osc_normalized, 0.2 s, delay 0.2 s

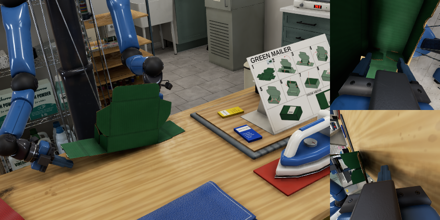R 525 -230 933, 13 78 -61, 4 -61 -79, 0. L 508 119 981, 2 -19 -98, -100 -6 -1, 75. Base. Camera 1638 -348 1624, -81 38 -44, 47 87 -11

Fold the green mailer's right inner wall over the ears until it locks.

[-0.011, 0.126, 0.177, -0.030, -0.010, -0.002, 0.15, 0.006, -0.027, 0.003, 0.099, 0.000, -0.002, -0.57, 0.000, 0.000, 0.000]
